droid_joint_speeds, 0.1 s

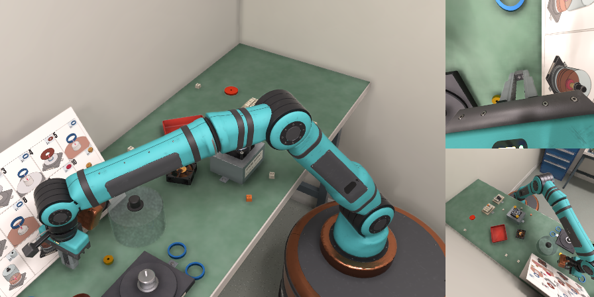R joints -65 32 68 -5 75 142, 466 827 834, 10 3 -99, 96 25 10, 16. Base. Camera -305 1113 1817, 51 -57 -65, -75 -67 -1

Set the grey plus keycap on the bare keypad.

[0.05, -0.28, 0.12, 0.01, 0.16, -0.06, 0.90, 0.000, 0.000, 0.00]
